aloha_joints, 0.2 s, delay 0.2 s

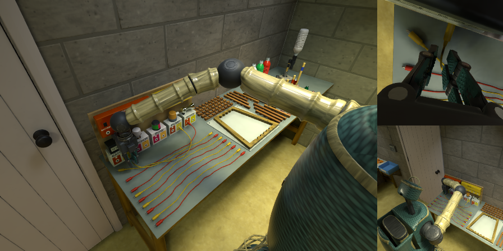R joints 99 -10 63 67 -68 -68 64, 752 314 53, -1 0 -100, 10 -99 0, 20. Torso joints 621. Camera 99 458 762, 63 -46 -63, -59 -81 1
[1.732, -0.176, 1.096, 1.167, -1.192, -1.191, 1.123, 0.18, 0.621]

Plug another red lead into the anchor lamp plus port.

[1.780, -0.142, 1.157, 1.313, -1.223, -1.220, 0.866, 0.18, 0.621]
